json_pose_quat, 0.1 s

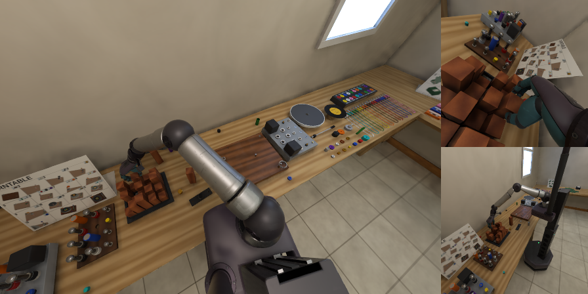R 456 532 150, -1 1 -100, -25 97 1, 35, tips 14 20 125, 24 69 126, 6 69 125, -10 43 56, -22 42 51. Base. Camera 14 141 925, 56 -13 -82, -23 -97 0
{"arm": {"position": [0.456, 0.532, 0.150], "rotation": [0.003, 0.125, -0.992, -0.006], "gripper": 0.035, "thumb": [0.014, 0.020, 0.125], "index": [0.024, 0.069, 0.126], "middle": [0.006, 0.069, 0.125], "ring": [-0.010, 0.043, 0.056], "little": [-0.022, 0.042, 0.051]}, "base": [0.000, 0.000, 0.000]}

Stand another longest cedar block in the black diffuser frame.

{"arm": {"position": [0.455, 0.532, 0.150], "gripper": 0.021, "thumb": [0.015, 0.020, 0.125], "index": [0.024, 0.068, 0.126], "middle": [0.006, 0.068, 0.125], "little": [-0.021, 0.041, 0.052]}}
